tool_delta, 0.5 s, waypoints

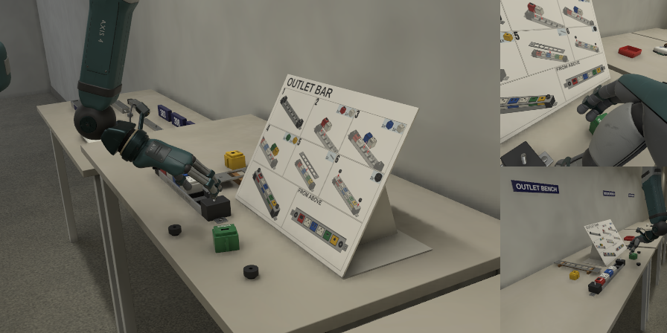R -123 401 1062, 43 82 39, 75 -8 -66, 64, tips 15 8 124, 24 86 126, 6 86 125. Base. Camera 1343, -2 32 95, 100 6 0

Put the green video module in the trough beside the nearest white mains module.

R441570495479526536501t500500500i500500500m500500500 B500500500
